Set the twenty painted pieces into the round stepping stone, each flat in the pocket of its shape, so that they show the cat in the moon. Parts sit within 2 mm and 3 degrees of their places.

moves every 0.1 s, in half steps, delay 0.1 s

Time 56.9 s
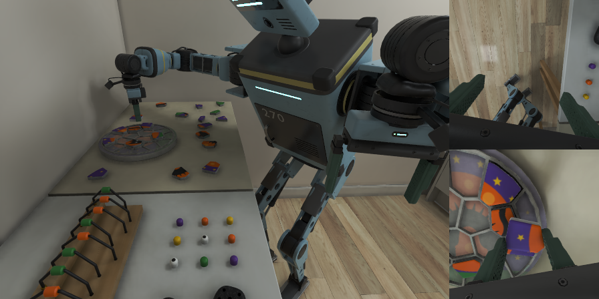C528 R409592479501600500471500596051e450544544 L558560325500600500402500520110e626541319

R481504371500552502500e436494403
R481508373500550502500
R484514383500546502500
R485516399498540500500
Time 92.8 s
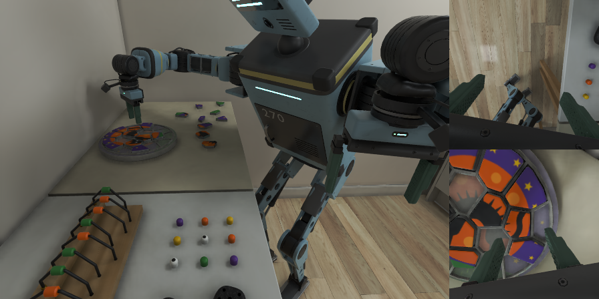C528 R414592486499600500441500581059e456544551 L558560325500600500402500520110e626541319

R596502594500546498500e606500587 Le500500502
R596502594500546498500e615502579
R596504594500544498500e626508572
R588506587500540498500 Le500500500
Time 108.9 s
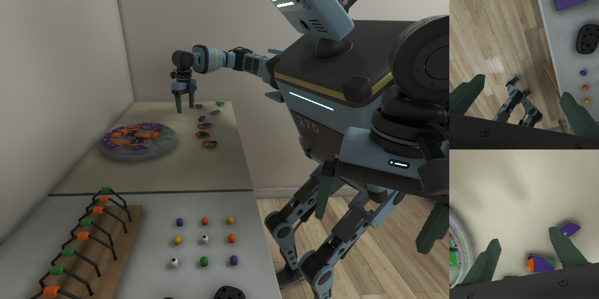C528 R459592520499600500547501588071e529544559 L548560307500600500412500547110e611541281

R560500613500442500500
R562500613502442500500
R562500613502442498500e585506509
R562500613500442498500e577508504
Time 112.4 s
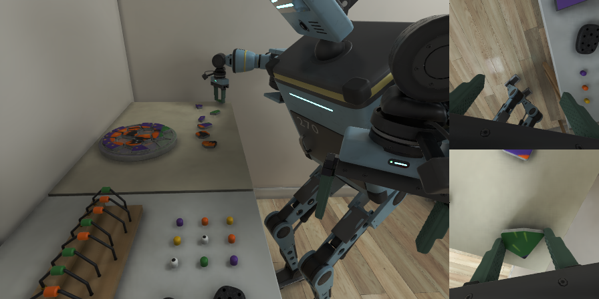C528 R492600582500600499440500580057e567547562 L548560307500600500412500547110e611541281

R470454428500464500500
R459466399500448498500
R454482387500440500500e460498505
R454492387498440500500e452504504
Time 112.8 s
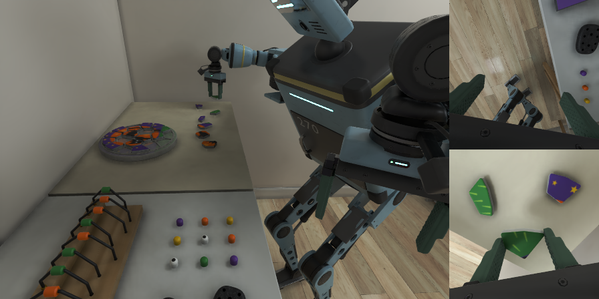C528 R485592562500600500416500554057e561545562 L548560307500600500412500547110e611541281

R454498387498440500500e442502503 Le504498502
R456500385500440500500e436500501
R454498385498442500500e426498498
R456502387498442498500
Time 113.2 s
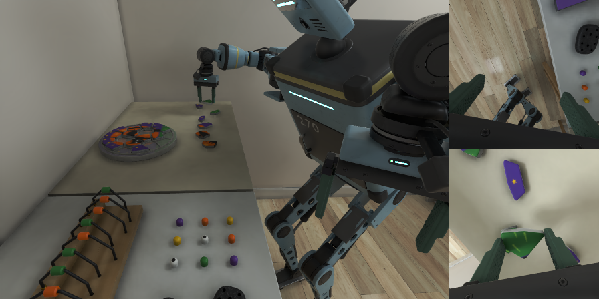C528 R475592536500600500401500511057e547545562 L548561307500600500412500547110e611541281

R454500387498440500500
R454500385500440500500
R454500385500440500500
R454500387498440500500
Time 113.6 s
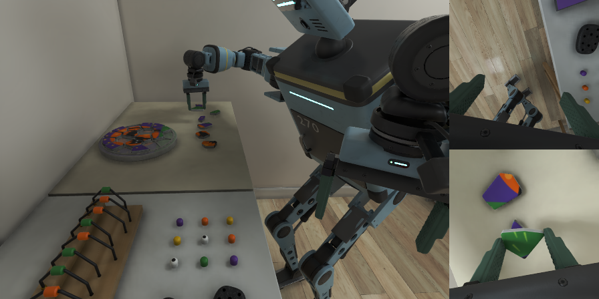C528 R466592511501600501406501465057e526544558 L548560307500600500412500547110e611541281

R454500387498442502500
R454500387500442502500
R456500387500440500500
R456500387498440500500
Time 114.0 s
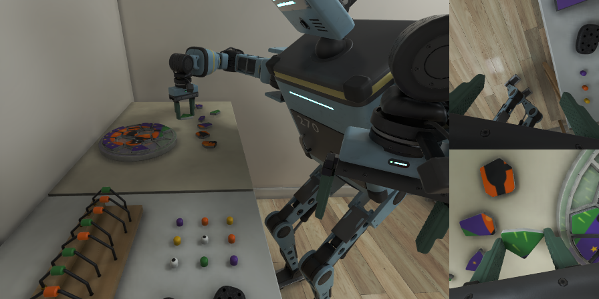C528 R456592486501600501431501427057e503544546 L548560307500600500412500547110e611541281

R454504387498442500500e411494421
R455508389500442500500
R459512397500446502500
R466518411498454502500
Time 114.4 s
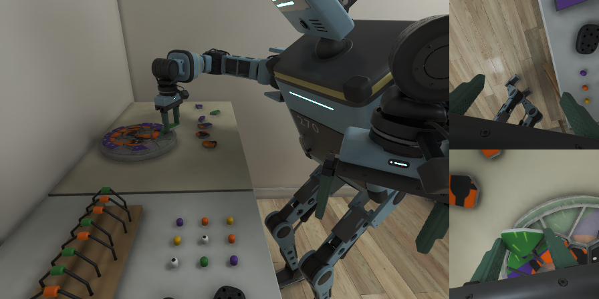C528 R447594461501600501469501405057e486543527 L548560307500600500412500547110e611541281

R475516436498466500500
R485510463500480500500
R493504485500492500500
R498502496
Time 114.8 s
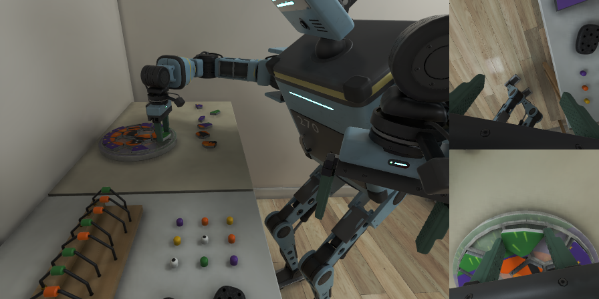C528 R443596451501600501487501401057e480545518 L547560307500600500412500547110e611541281

hold
hold
R500504500
R500510498
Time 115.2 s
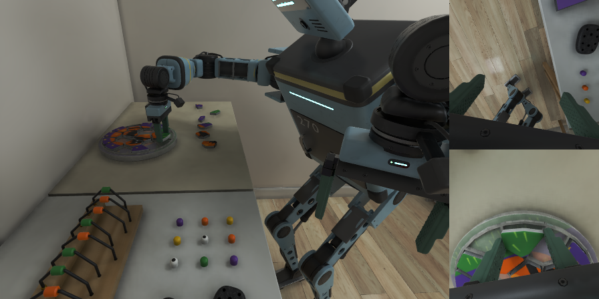C528 R443597451501600500487501401057e480545518 L548560307500600500412500547110e611541281

R500516500
R500518500
R500514500
R500508500500500502510
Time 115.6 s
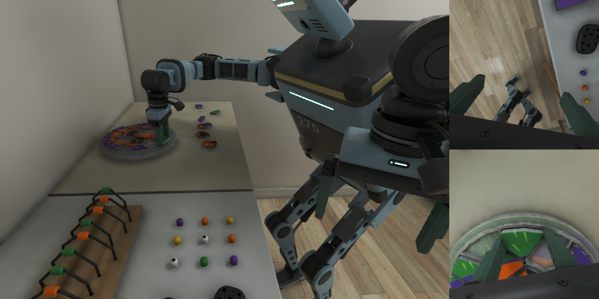C528 R443600451501600500486501401057e480546518 L548560307500600500412500547110e611541281

R500504500500500502507
hold
hold
hold
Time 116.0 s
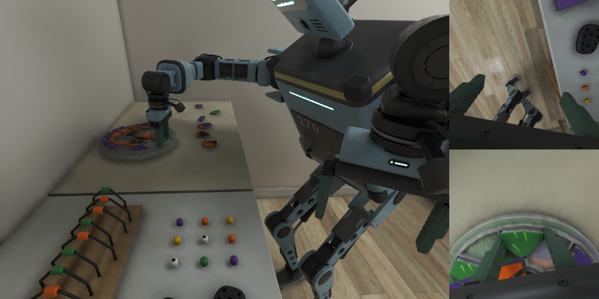C528 R443601451500600500486500401057e480546518 L548560307500600500412500547110e611541281

hold
hold
hold
R500486500
R502470502500500500506
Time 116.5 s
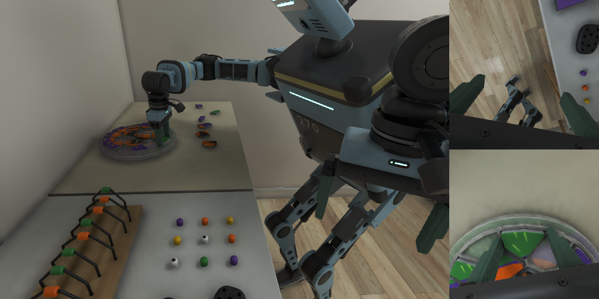C528 R443601451500600501486501401064e480546518 L548560307500600500412500547110e611541281

R513466511e507482513
R530470524e516484529
R556476545500502498500e535490553
R578484564
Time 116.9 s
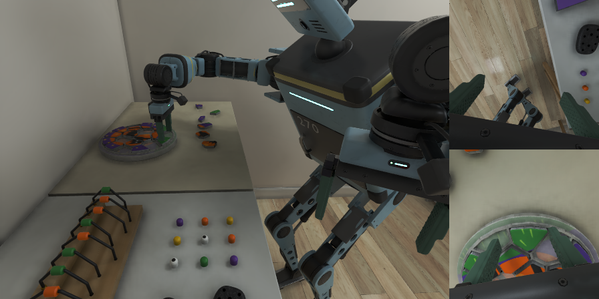C528 R448594455500600500486500401070e485543525 L548561306500600500412500547110e611541281

R588496573
R590508573500502500500
R584516567
R573520558
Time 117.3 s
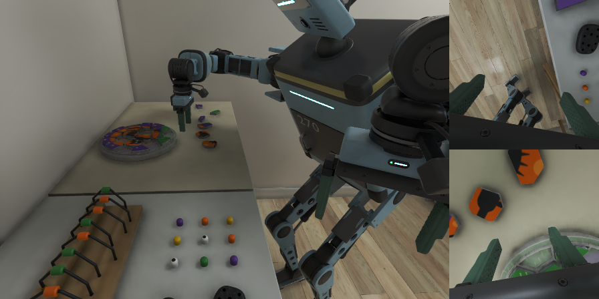C528 R466594471499600500485500401070e500544543 L548561307500600500412500547110e611540281

R554518542
R532514523500500498500
R513508511
hold
